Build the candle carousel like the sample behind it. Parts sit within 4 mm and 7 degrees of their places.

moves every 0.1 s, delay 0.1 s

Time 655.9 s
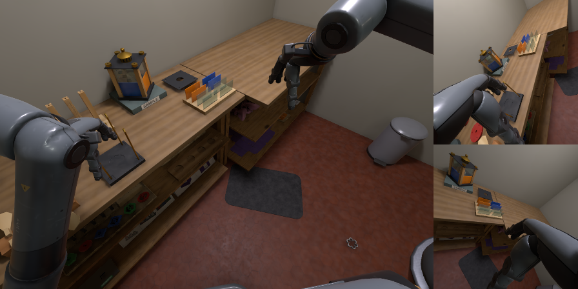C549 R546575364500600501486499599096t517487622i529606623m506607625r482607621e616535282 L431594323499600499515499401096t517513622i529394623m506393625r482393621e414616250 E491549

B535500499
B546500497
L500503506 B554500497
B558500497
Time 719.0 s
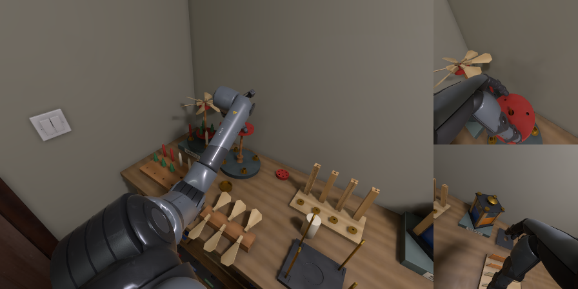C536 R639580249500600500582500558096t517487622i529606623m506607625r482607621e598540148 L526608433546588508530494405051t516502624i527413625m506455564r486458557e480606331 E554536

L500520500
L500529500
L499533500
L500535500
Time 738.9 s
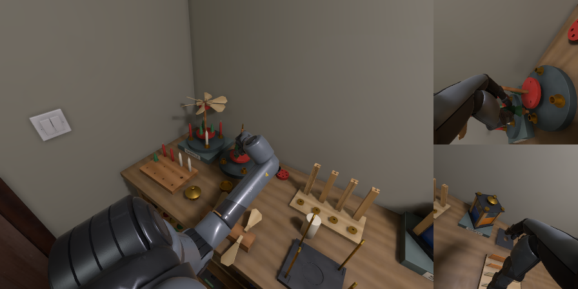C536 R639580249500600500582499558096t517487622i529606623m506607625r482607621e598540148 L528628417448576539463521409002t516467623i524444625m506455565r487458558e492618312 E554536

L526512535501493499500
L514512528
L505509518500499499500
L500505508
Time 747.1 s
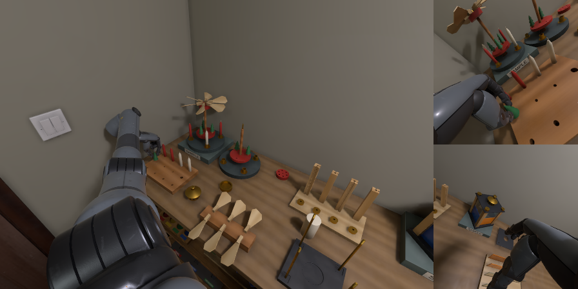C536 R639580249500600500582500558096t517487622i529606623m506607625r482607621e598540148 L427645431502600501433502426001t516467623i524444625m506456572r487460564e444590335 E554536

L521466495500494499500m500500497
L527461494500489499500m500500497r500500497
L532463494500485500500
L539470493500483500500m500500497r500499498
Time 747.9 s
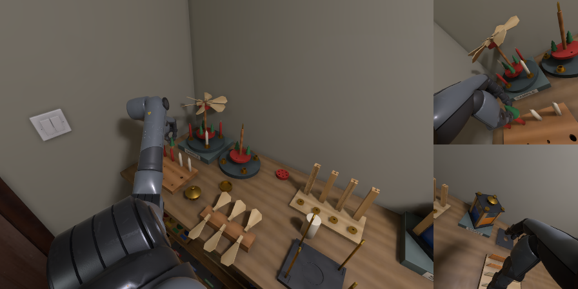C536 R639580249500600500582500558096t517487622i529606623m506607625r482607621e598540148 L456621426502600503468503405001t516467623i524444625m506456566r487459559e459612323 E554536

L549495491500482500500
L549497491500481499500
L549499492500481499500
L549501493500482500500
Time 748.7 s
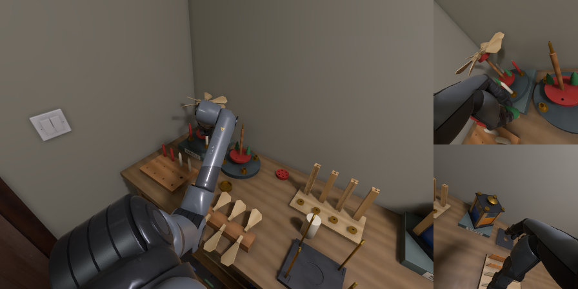C536 R639580249500600500582500558096t517487622i529606623m506607625r482607621e598540148 L499621419500600504523504403001t516467623i524444625m506455565r487458558e486616318 E554536

L546517504500483500500
L542521509501486500500
L534522511501491499500
L523520510500495499500
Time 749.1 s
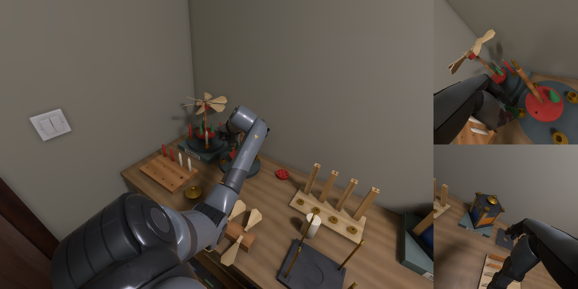C536 R639580249500600500582500558096t517487622i529606623m506607625r482607621e598540148 L518629422498600505545505411001t516467623i524444625m506455565r487458558e497611320 E554536

L513513507
hold
L500500500
hold
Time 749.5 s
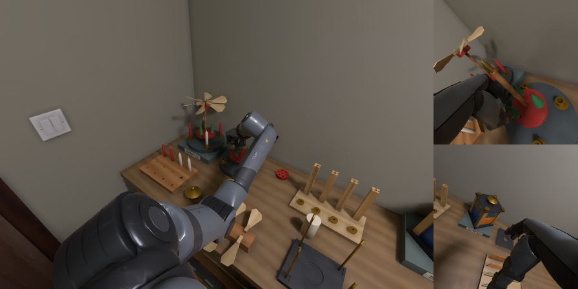C536 R639580249500600500582500558096t517487622i529606623m506607625r482607621e598540148 L523633424499600505547505412001t516467623i524444625m506455565r487458558e499609321 E554536

hold
L499502500501500500500
L499503501502500499500
L499503501
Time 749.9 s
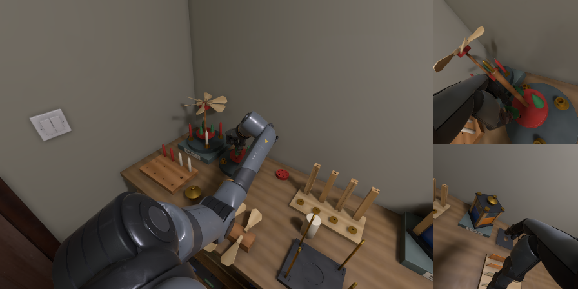C536 R639580249500600500582500558096t517487622i529606623m506607625r482607621e598540148 L523634424499600506547505412001t516467623i524444625m506455565r487458558e498610321 E554536

L499503500
L500504499
L500505500
hold
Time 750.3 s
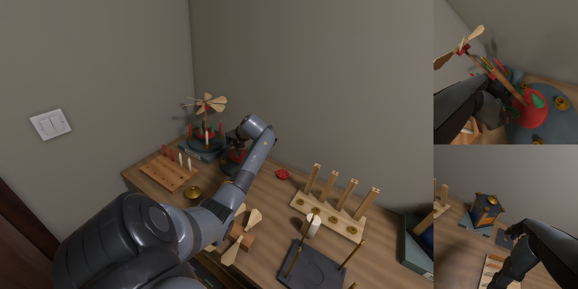C536 R639580249500600500582500558096t517487622i529606623m506607625r482607621e598540148 L523635424500600506547506412001t516467623i524444625m506455565r487458558e498611320 E554536

L499501500
hold
hold
L500503500
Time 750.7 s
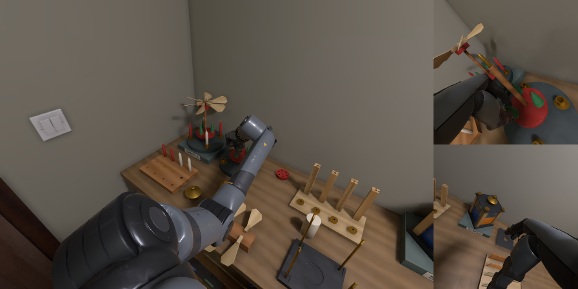C536 R639580249500600500582500558096t517487622i529606623m506607625r482607621e598540148 L523636424500600506547506412001t516467623i524444625m506455565r487458558e498611320 E554536

L500506500
L500505500
hold
hold
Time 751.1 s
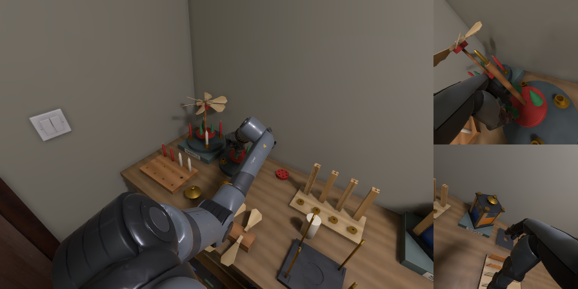C536 R639580249500600500582500558096t517487622i529606623m506607625r482607621e598540148 L523638425500600506547506412001t516467623i524444625m506455565r487458558e498611320 E554536

Lt502495499i499506498
L500500500500499500500t501498500i500502500
Lt500501500i500499500
L500499500500501500500t500501500i500499500
L500493500t500502500i500498500
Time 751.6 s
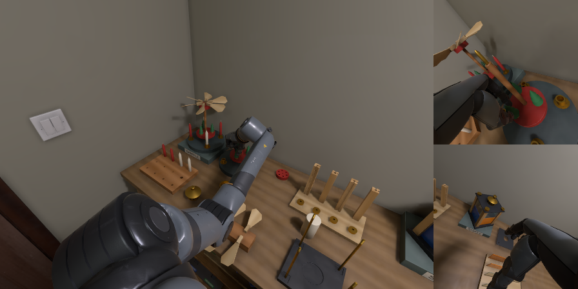C536 R639580249500600500582500558096t517487622i529606623m506607625r482607621e598540148 L523638424500600506548506412003t516469624i524443626m506455565r487458558e498611320 E554536

L500486500t500502500i500497500
L499482500t500505500i501493500m500500502r500500501
L495483500t501506500i501492500m500501505r500501505
L484485502t501503500m500501507
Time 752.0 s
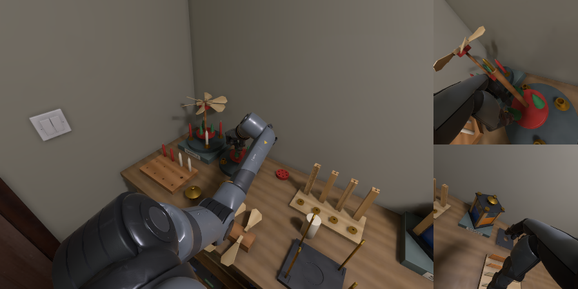C536 R639580249500600500582500558096t517487622i529606623m506607625r482607621e598540148 L522632425500600507547506412009t516472624i525438625m506455566r487458559e498610321 E554536

L471489503m500501506r500501505e485503504
L459494504t500499500i500499499m500500504r500501504
L452498504m500500503
L450501503499500500500r500500502
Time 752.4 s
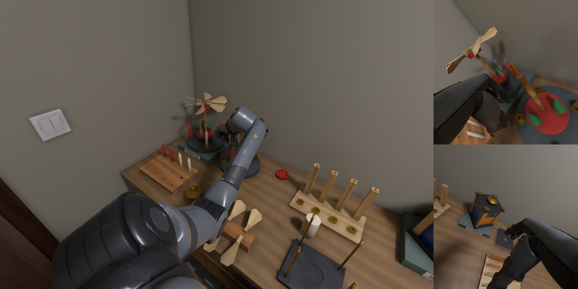C536 R639580249500600500582500558096t517487622i529606623m506607625r482607621e598540148 L508628426500600506547506412012t517474624i525434625m506456573r487460565e490612322 E554536

L450501503
L450502503r500500501
L450503503499500501500
L449503503
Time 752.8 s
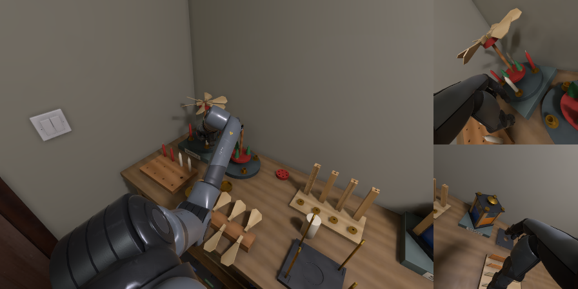C536 R639580249500600500582500558096t517487622i529606623m506607625r482607621e598540148 L486629427500600505547505412012t517474624i525434625m506456575r487460566e480615321 E554536

L449503503
L449503504
L451504504499500500500
L453505505
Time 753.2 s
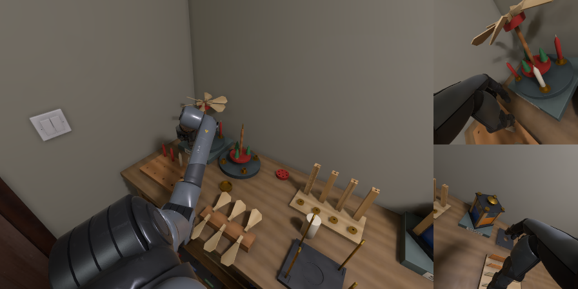C536 R639580249500600500582500558096t517487622i529606623m506607625r482607621e598540148 L464630429499600504547504412012t517474624i525434625m506456575r487460567e471614322 E554536

L456506505
L465505504
L476503503
L488502501
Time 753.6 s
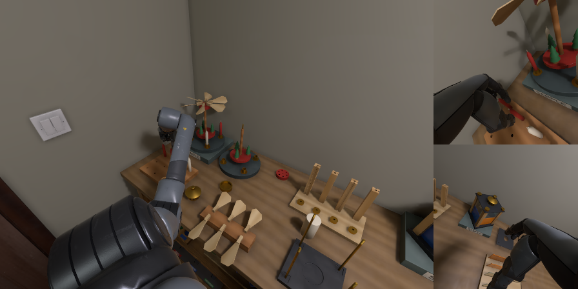C536 R639580249500600500582500558096t517487622i529606623m506607625r482607621e598540148 L448632431500600503547503412012t517474624i525434625m506456575r487460567e465613323 E554536

hold
hold
hold
L503506501
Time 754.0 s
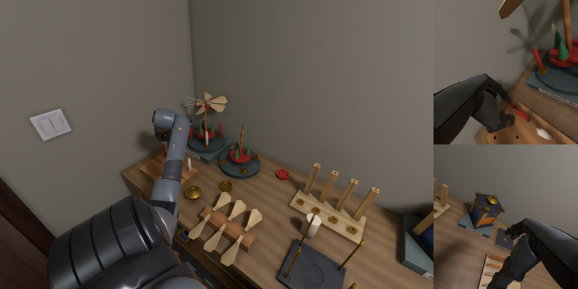C536 R639580249500600500582500558096t517487622i529606623m506607625r482607621e598540148 L445633431500600503547503412012t517474624i525434625m506456575r487460567e464613323 E554536

L504512503499500501500
L504517503
L502519502
L501519500
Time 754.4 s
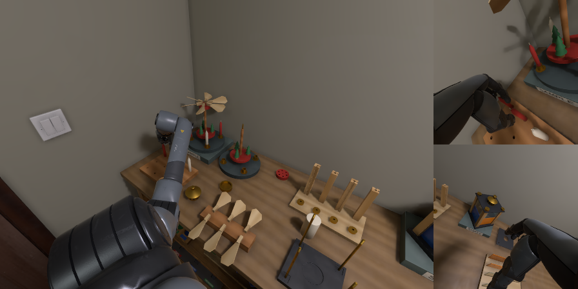C536 R639580249500600500582500558096t517487622i529606623m506607625r482607621e598540148 L446637432499600503547503412012t517474624i525434625m506456575r487460567e465613323 E554536

L500514499500500500500
L500508499
hold
hold
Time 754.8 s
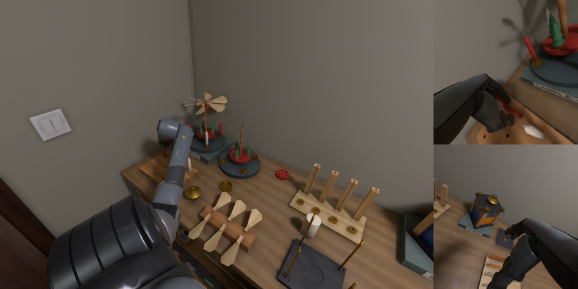C536 R639580249500600500582500558096t517487622i529606623m506607625r482607621e598540148 L447644432499600502547503412012t517474624i525434625m506456575r487460567e465614322 E554536

L500500500
Lt500497500i500501500
Lt500495500i499504500
Lt500495500
Lt500495500i500504500
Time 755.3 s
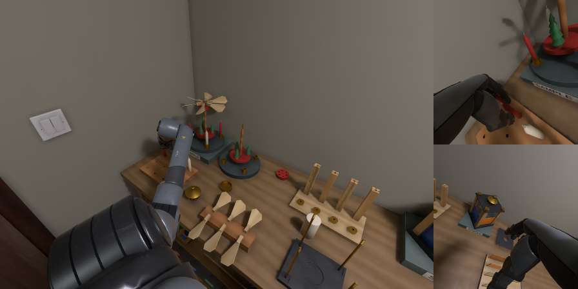C536 R639580249500600500582500558096t517487622i529606623m506607625r482607621e598540148 L446644432499600502547503412007t517470624i525436625m506456575r487460567e465614322 E554536

Lt500495500i499504500
Lt500496500i500504500
Lt500495500i500504500
Lt500499500i500501500
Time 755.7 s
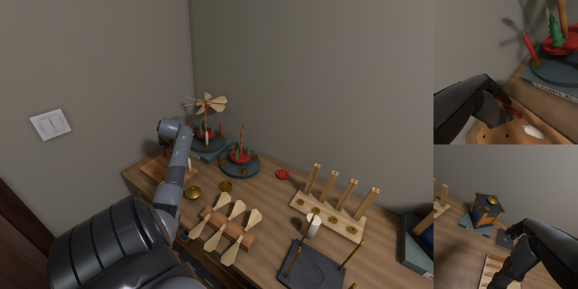C536 R639580249500600500582500558096t517487622i529606623m506607625r482607621e598540148 L446644432499600502547503412001t517466624i525440625m506456575r487460567e465614322 E554536

Lt501496498i500504498m500500499r500500499
Lt501494498i499506498m500500497r500500497
L500499500
L500492500t501493498i499506498m500500497r500500497
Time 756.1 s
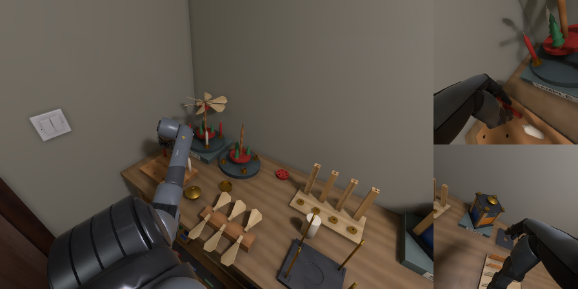C536 R639580249500600500582500558096t517487622i529606623m506607625r482607621e598540148 L446644432499600502547503412000t516465623i525441625m506456573r487460565e465614322 E554536

L500484500m500500497r500500497
L501479499m500500497r500500497
L504474499m500500497r500500497
L508463499500501500500
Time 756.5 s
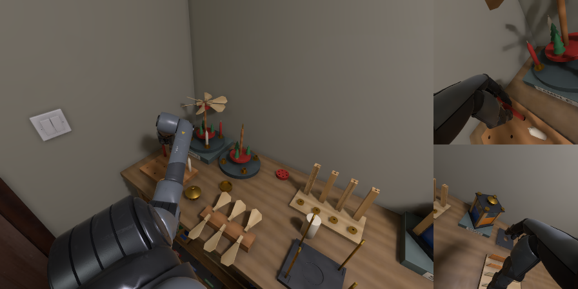C536 R639580249500600500582500558096t517487622i529606623m506607625r482607621e598540148 L447635432499600502547503412000t516464623i525441624m506456569r487460561e465613323 E554536

L513456498500503500500m500500497r500499498
L523457495499504500500
L532461492499505500500
L540469489500506500500m500499499r500499499e511498503
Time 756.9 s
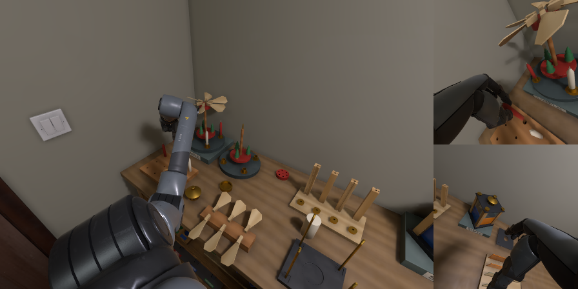C536 R639580249500600500582500558096t517487622i529606623m506607625r482607621e598540148 L457617430499600502542502409000t516464623i525441624m506456566r487459559e469610327 E554536

L546476488500507500500
L549481488500507500500
L550485487500506499500
L550488487500506499500
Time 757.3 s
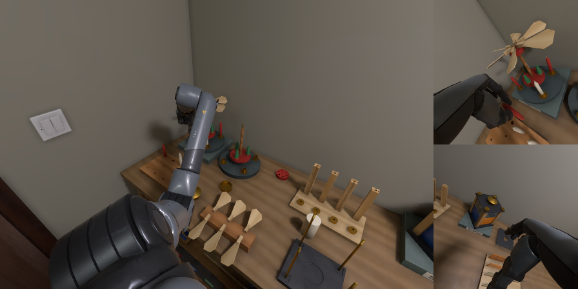C536 R639580249500600500582500558096t517487622i529606623m506607625r482607621e598540148 L478608424499600503533503406000t516464623i525441624m506455565r487458558e476610327 E554536

L551488487500507500500
L551489487499507500500
L551490487499506499500
L551490487500506499500
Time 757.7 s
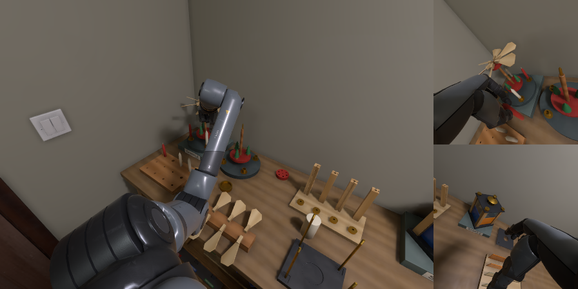C536 R639580249500600500582500558096t517487622i529606623m506607625r482607621e598540148 L500603419500600503524503403000t516464623i525441624m506455565r487458558e485610326 E554536

L551491487500507500500
L551493490500507500500
L552497492500506499500
L551503497500506499500t503494499
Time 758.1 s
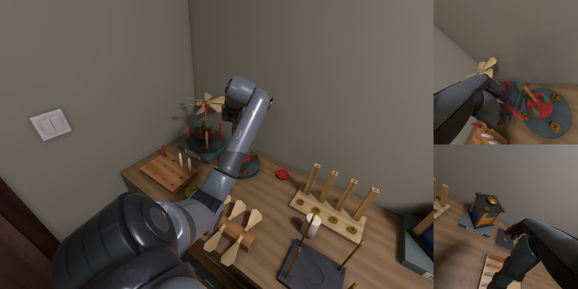C536 R639580249500600500582500558096t517487622i529606623m506607625r482607621e598540148 L523600414500600503514503401000t516464623i525441624m506455565r487458558e495608326 E554536

L548511504500506499500
L541520512500506500500
L533529518500506500500
L524536523500506499500
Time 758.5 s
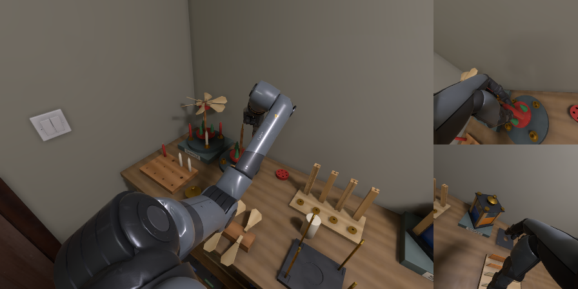C536 R639580249500600500582499558096t517487622i529606623m506607625r482607621e598540148 L541608418500600503505503400000t517464624i525441624m506455565r487458558e501604326 E554536

L517540528501506498500
L511542530501505499500
L506539529501503499500
L502531523501502499500
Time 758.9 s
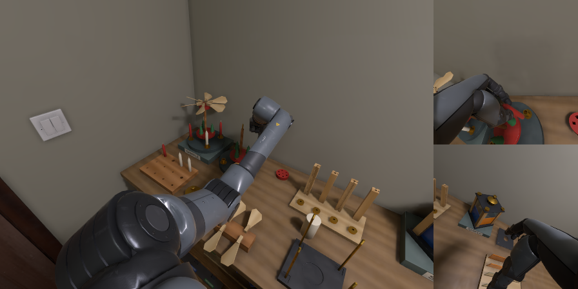C536 R639580249500600500582499558096t517487622i529606623m506607625r482607621e598540148 L547626430501600502498502400000t517464624i525441624m506455565r487458558e502600329 E554536

L500522516
L499511509
L499503503
hold
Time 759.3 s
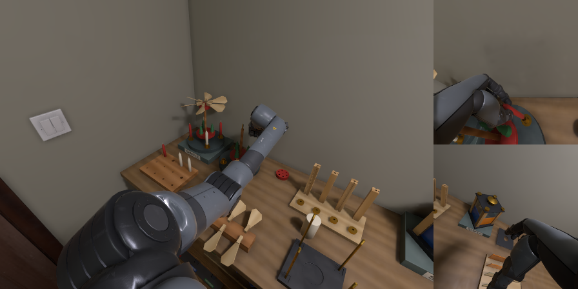C536 R639580249500600500582500558096t517487622i529606623m506607625r482607621e598540148 L548632434501600503497503400000t517464624i525441624m506455565r487458558e503597331 E554536

hold
L500503500499500501500
L501505500498500503500
L501504501
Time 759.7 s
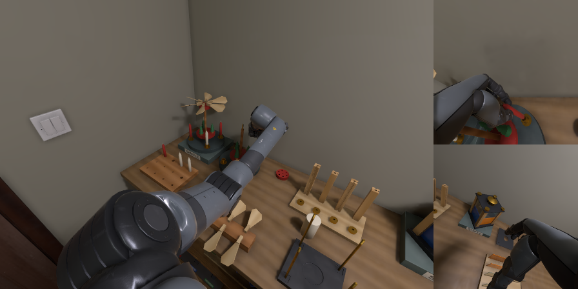C536 R639580249500600500582500558096t517487622i529606623m506607625r482607621e598540148 L548633434500600502497502400000t517464624i525441624m506455565r487458558e504596331 E554536

L500503500
L500504500
L500505500
L500503500
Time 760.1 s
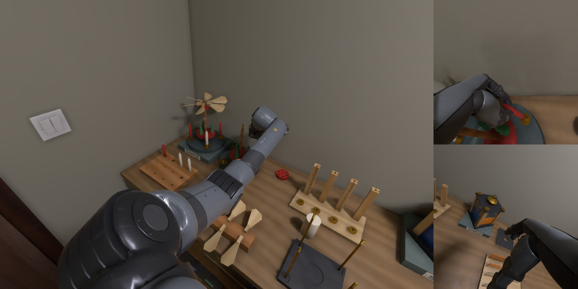C536 R639580249500600500582500558096t517487622i529606623m506607625r482607621e598540148 L548635434499600501497501400000t517464624i525441624m506455565r487458558e504596332 E554536

hold
hold
hold
L499503500
L499507500
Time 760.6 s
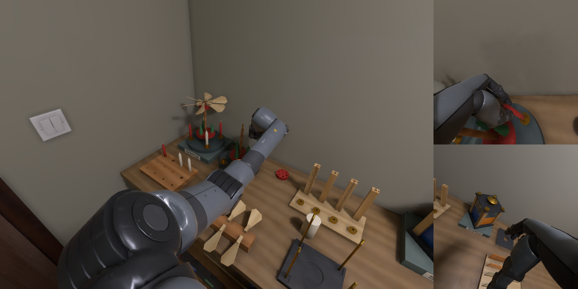C536 R639580249500600500582500558096t517487622i529606623m506607625r482607621e598540148 L548635434499600502497501400000t517464624i525441624m506455565r487458558e504596331 E554536

L500509500
L500508500
L500505500501500500500t501494498
hold
